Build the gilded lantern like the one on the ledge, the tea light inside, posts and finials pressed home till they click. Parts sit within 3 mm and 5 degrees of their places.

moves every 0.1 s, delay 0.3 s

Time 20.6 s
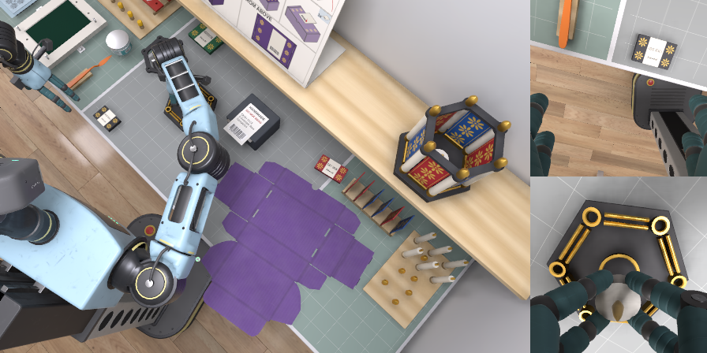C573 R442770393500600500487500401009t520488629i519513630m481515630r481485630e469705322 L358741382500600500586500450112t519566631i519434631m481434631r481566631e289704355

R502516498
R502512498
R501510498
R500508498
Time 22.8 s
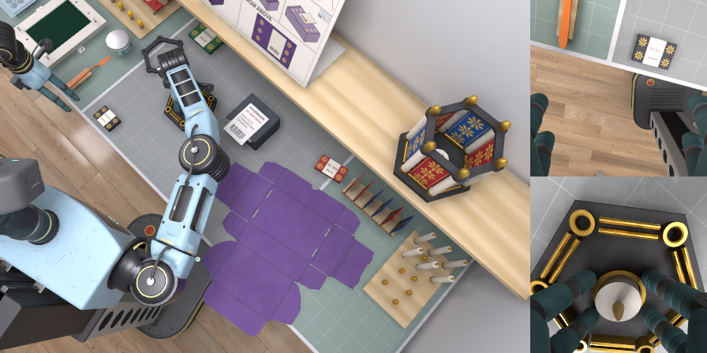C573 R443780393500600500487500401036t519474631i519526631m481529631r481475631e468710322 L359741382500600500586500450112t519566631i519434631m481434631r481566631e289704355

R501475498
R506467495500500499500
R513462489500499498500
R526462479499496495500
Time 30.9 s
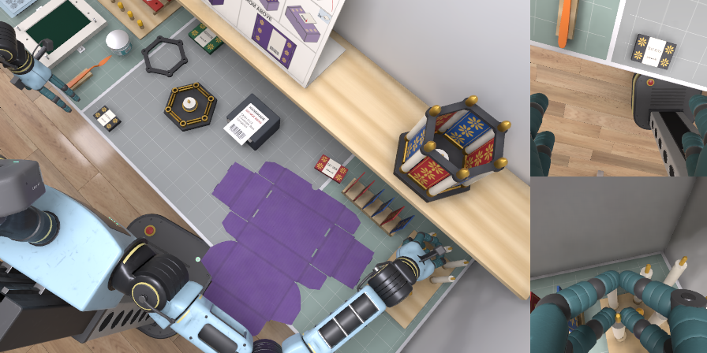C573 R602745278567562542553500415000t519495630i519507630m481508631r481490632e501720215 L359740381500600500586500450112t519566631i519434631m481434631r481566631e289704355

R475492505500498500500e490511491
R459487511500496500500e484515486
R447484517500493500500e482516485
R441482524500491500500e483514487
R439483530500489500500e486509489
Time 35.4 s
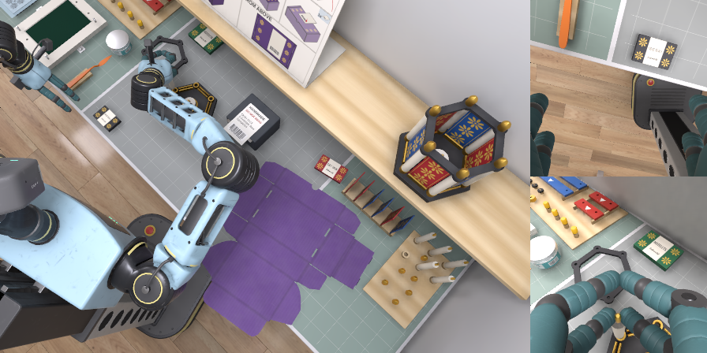C573 R431743407497562578600500504000t519494630i519508630m481508631r481490632e485689311 L358741382500600500586500450112t519566631i519434631m481434631r481566631e289704355

R501500499
R501503499
R502506499
R501508499
R501508499
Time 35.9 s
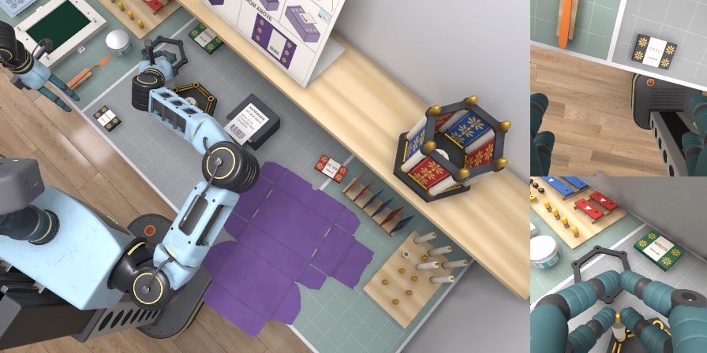C573 R431743407496562578600500505000t519494630i519508630m481508631r481490632e485690311 L358741382500600500586500450112t519566631i519434631m481434631r481566631e289704355

R500508499
R501508499
R501509499
R501510499
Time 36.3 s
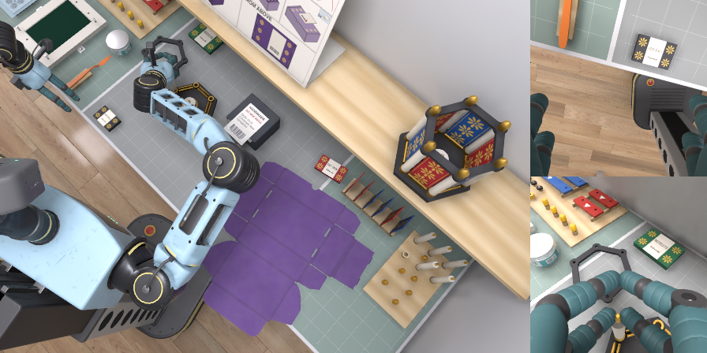C573 R431746407496562578600500505000t519494630i519508630m481508631r481490632e485691311 L359741382500600500586500450112t519566631i519434631m481434631r481566631e289704355

R501510499
R501510499
R501512499
R501512500m500494498
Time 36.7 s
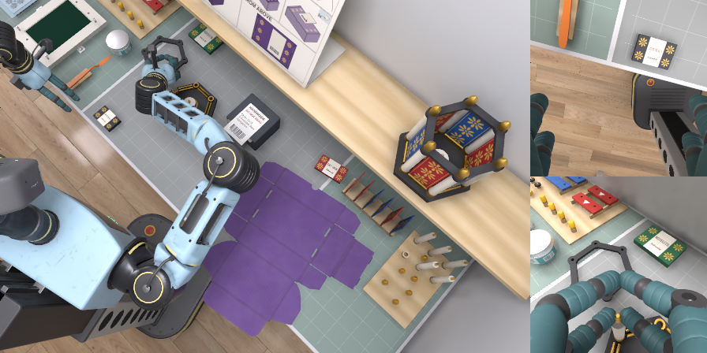C573 R431749407496562579600500505000t519494630i519508630m481508631r481490632e485693312 L359741382500600500586500450112t519566631i519434631m481434631r481566631e289704355

hold
R501512501
hold
hold
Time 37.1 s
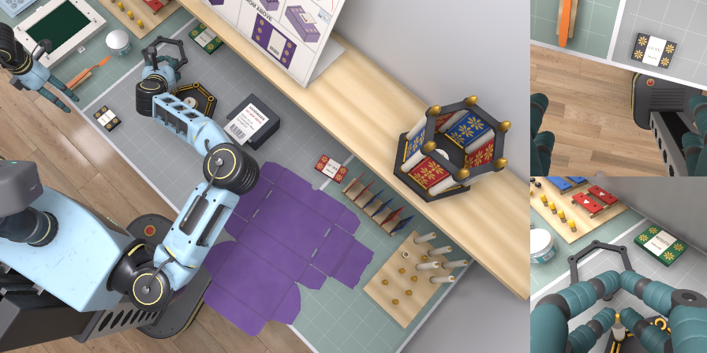C573 R431749407496561579600500505000t519494630i519508630m481508631r481491631e485694312 L358740381500600500586500450112t519566631i519434631m481434631r481566631e289704355

R501506500
R501500500
R501496500
R501492500
R500491499
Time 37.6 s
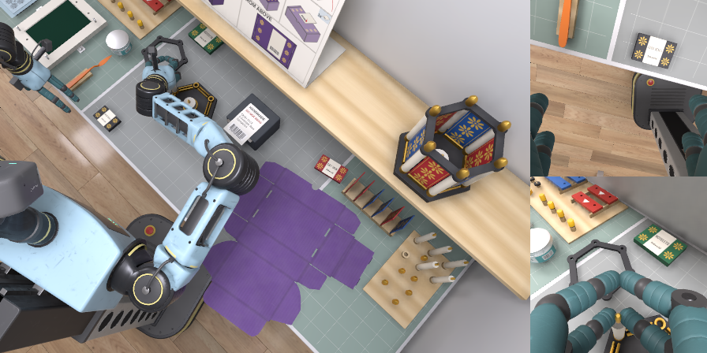C573 R431749407497562579600500505000t519494630i519508630m481508631r481491631e485694312 L358740381500600500586500450112t519566631i519434631m481434631r481566631e289704355

hold
hold
hold
hold
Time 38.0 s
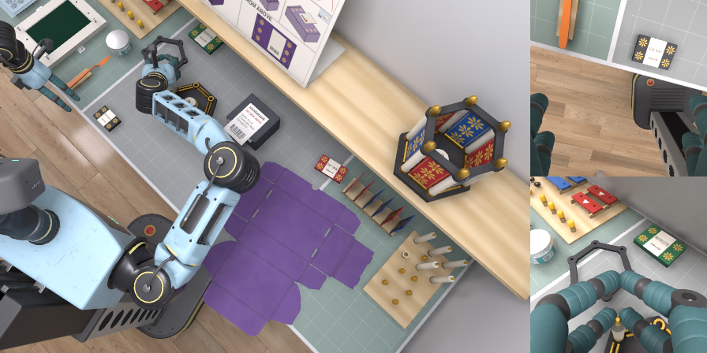C573 R431748408496562578600500505000t519494630i519508630m481508631r481491631e485693312 L359741382500600500586500450112t519566631i519434631m481434631r481566631e289704355

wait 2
R501498498t500501500i500498499m500496498r500504498
R501495497t500495500i500504500m500502499r500498499
R502487494t500488501i500510501m500509500r500492500
R505479488t500487501i500511501m500512500r500490500e506485491
R516475478500503500500e515482482
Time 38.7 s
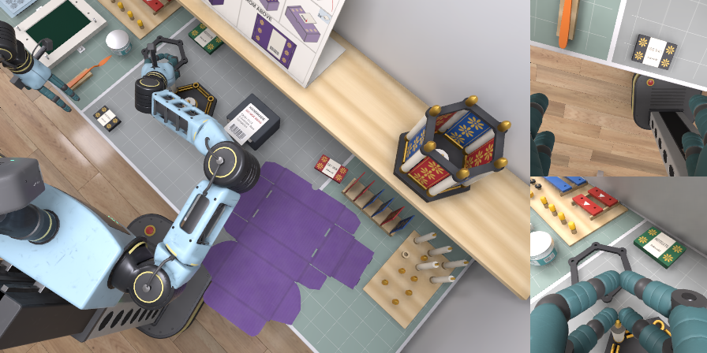C573 R431747407496562579600500505000t519494630i519508630m481507631r481491631e485692311 L359741382500600500586500450112t519566631i519434631m481434631r481566631e289704355

R530475469500506500500t500496500m500506500e523481473
R543481462500508500500e531485464
R551487458500510500500e534489459
R555493456500510500500
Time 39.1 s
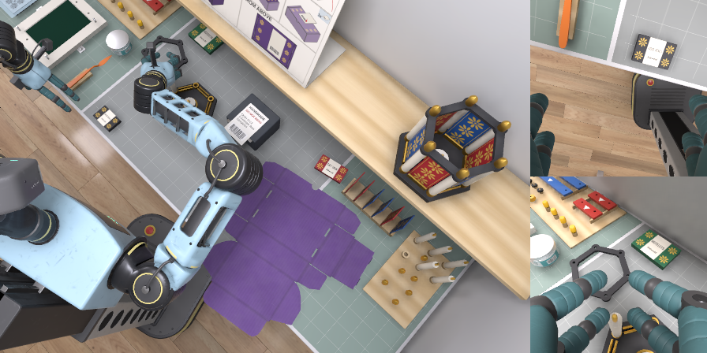C573 R433742404497562579600500504019t519482631i519517631m481517631r481483631e487689309 L358740382500600500586500450112t519566631i519434631m481434631r481566631e289704355

R556497456499510500500
R557500457499510500500
R558502457499511500500e528505448
R559503457499511500500e525507445
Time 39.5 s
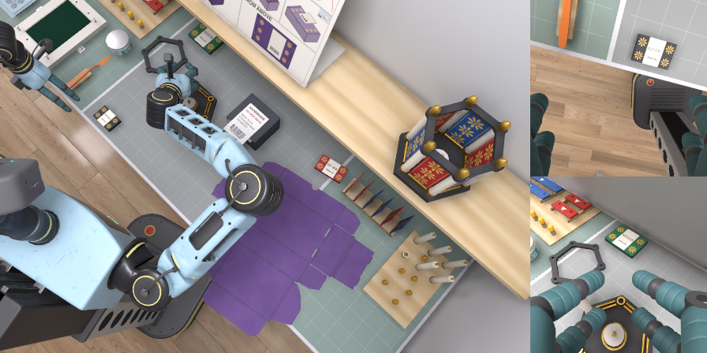C573 R448736392504561579600500494022t519481631i519519631m481519631r481481631e498684296 L359740381500600500586500450112t519566631i519434631m481434631r481566631e289705355

R559503457500510500500e522510442
R558503457500510500500
R558503457500510500500
R558503457499510500500
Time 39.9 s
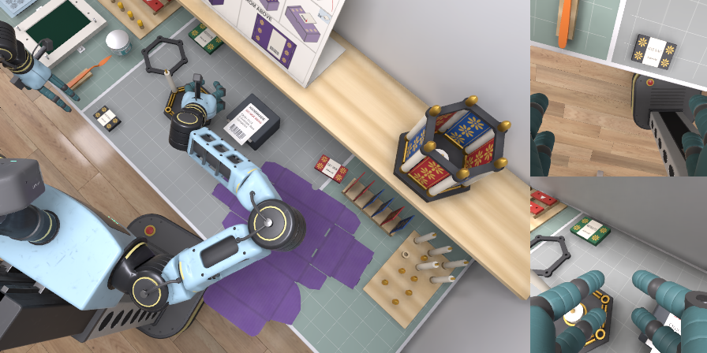C573 R469737377514561578598500482022t519481631i519519631m481519631r481481631e510687274 L359741382500600500586500450112t519566631i519434631m481434631r481566631e289705355

R558503457499510500500
R558503457499510499500
R557503457499511499500
R557503456499511500500
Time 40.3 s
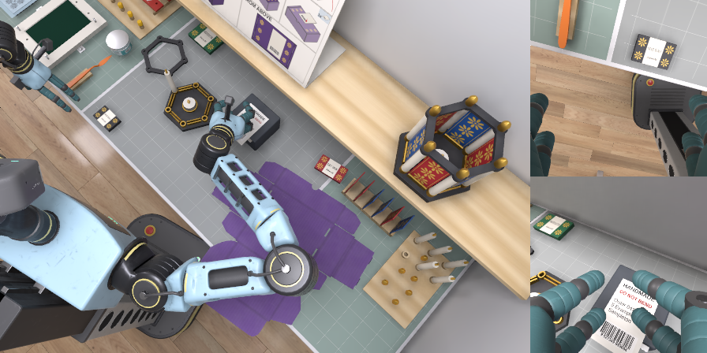C573 R489737363522561576596501471022t519481631i519519631m481519631r481481631e515694253 L359740381500600500586500450112t519566631i519434631m481434631r481566631e289705355

R557503455500511500500
R556503454500510500500
R556502454500510500500
R555502454499510499500e477533460
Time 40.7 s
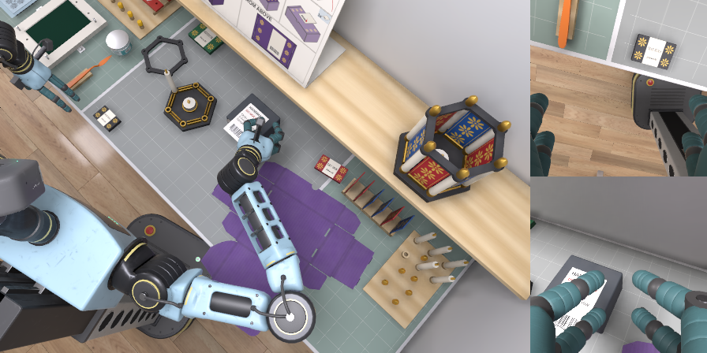C573 R505738351530561573593500462022t519481631i519519631m481519631r481481631e514702238 L359740381500600500586500450112t519566631i519434631m481434631r481566631e289705355

R554502453499510499500
R553502453499510500500
R553502453500511500500
R553501453500511500500e479520479
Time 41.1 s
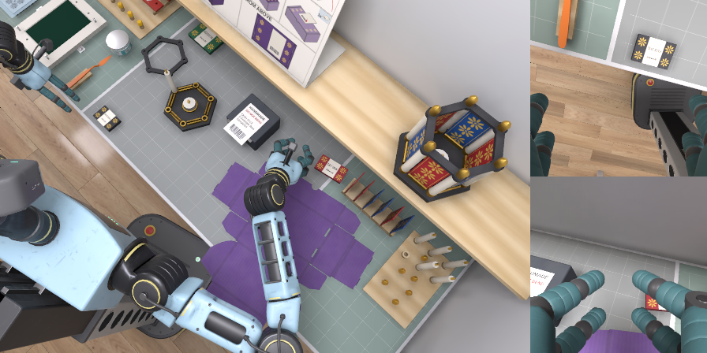C573 R524739336537561570588501452022t519481631i519519631m481519631r481481631e507713222 L359740381500600500586500450112t519566631i519434631m481434631r481566631e289704355

R553500453500511499500e481518483
R553500453500510499500e484515488
R553500453500510500500e487510490
R553501453500510500500e491507494
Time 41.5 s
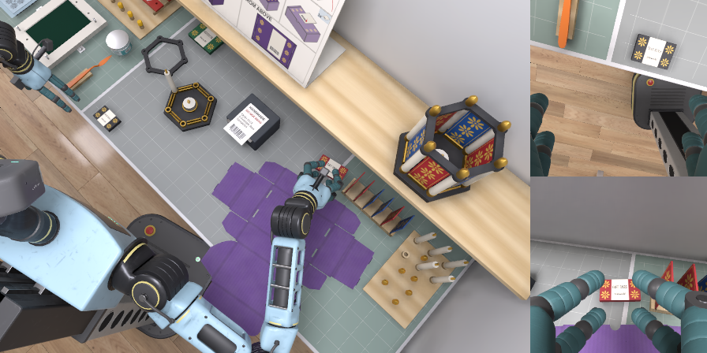C573 R541740321545562565582501443022t519481631i519519631m481519631r481481631e499721213 L359740381500600500586500450112t519566631i519434631m481434631r481566631e289704355

R553500453500511499500e493505495
R553500453500511499500e496503497
R553500453500511499500e499500499
R554500453499510500500e503498502
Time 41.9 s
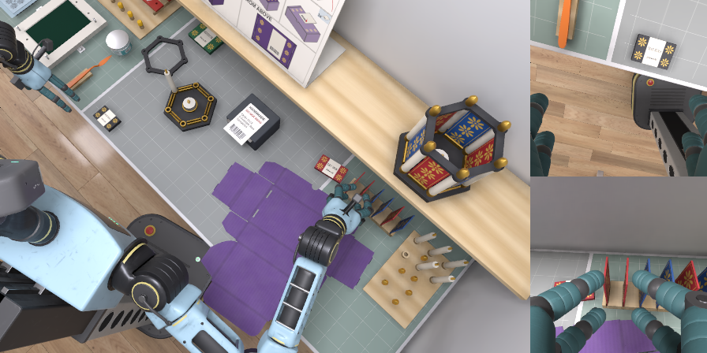C573 R559740306551562560575501434022t519481631i519519631m481519631r481481631e494726209 L359740381500600500586500450112t519566631i519434631m481434631r481566631e289704355

R554501454499510500500e505497504
R554501455500510499500e509494507
R555503457500511499500e512493510
R554505460500511499500
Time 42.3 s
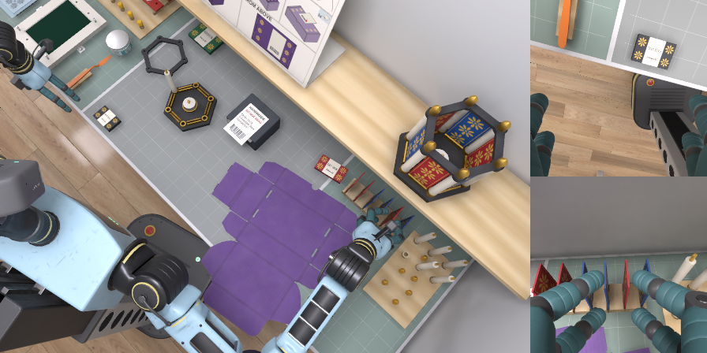C573 R577740290558562553567501426022t519481631i519519631m481519631r481481631e494726208 L359740381500600500586500450112t519566631i519434631m481434631r481566631e289704355

R552506465499510499500
R544506473
R533505481
R520503489500502499500
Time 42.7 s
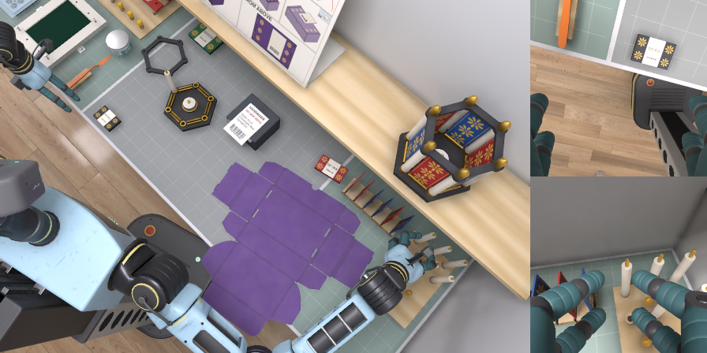C573 R598742275564562546558501418022t519481631i519519631m481519631r481481631e499723212 L359740381500600500586500450112t519566631i519434631m481434631r481566631e289704355

hold
hold
hold
hold
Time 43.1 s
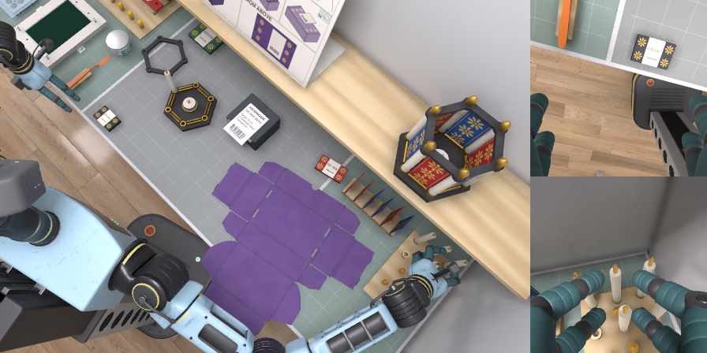C573 R608744268566562543554501416022t519481631i519519631m481519631r481481631e502719216 L359740381500600500586500450112t519566631i519434631m481434631r481566631e289704355

R502505502t500501500i500499500m500499500r500501500
R505511503t500504499i500494498m500495499r500507498
R506514503t500503500i500497500m500497500r500503500
R505514502t500503499i500495499m500495499r500505499
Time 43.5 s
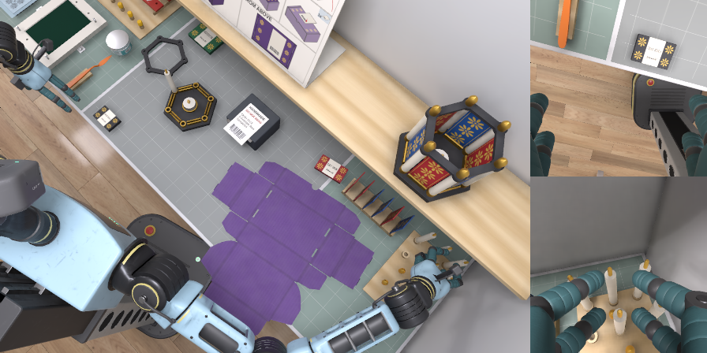C573 R609744268566562543554500416022t519481631i519519631m481519631r481481631e502719216 L359740381500600500586500450112t519566631i519434631m481434631r481566631e289704355

R502511501t500499500i500501500m500501500r500499500
R501508500t500500501i500501500m500500501r500499500
Rt500500501m500501501
hold
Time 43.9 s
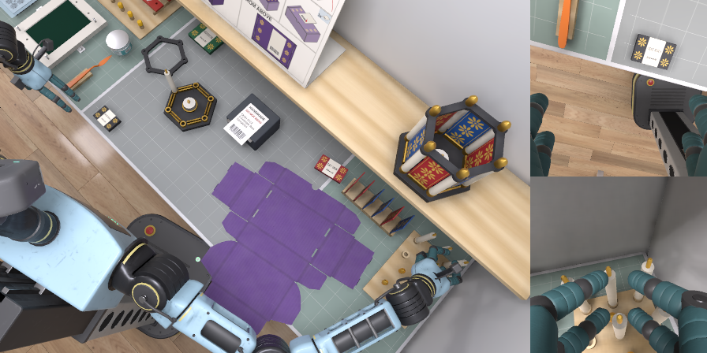C573 R611749269566562542554500416014t519484631i519515631m481515630r481485631e503718217 L359740381500600500586500450112t519566631i519434631m481434631r481566631e289704355

R499500499
hold
hold
hold
Rt500506500i500496501m500494500r500504501
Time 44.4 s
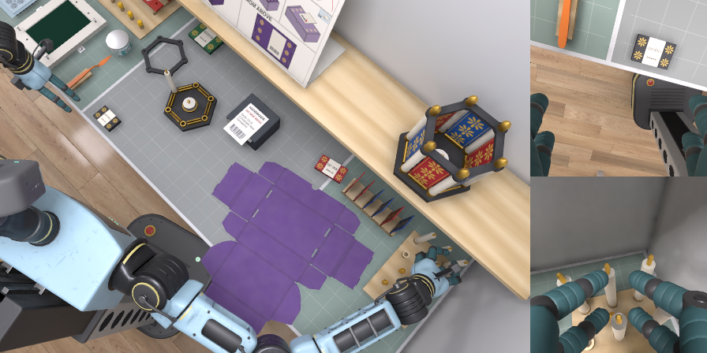C573 R611751269566562542554500416016t519484631i519516631m481516631r481484631e504718218 L359740381500600500586500450112t519566631i519434631m481434631r481566631e289704355

R499500500
Rt500506499i500496500r500505500
Rt500506500i500495500m500494500r500506500
Rt500506500i500494500m500494500r500506500
Rm500494500r500506500
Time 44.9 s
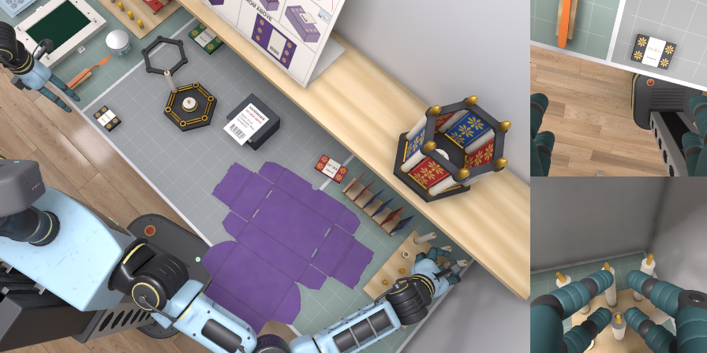C573 R611751269566562542554500416008t519489631i519513631m481512631r481487632e504718218 L359740381500600500586500450112t519566631i519434631m481434631r481566631e289704355

Ri500495500m500499500r500501500
R498498499t500502499i500497499m500495498r500505498
R499496499t500506497i500491496m500489495r500511495
R499492499t500504498i500495497m500492497r500507497
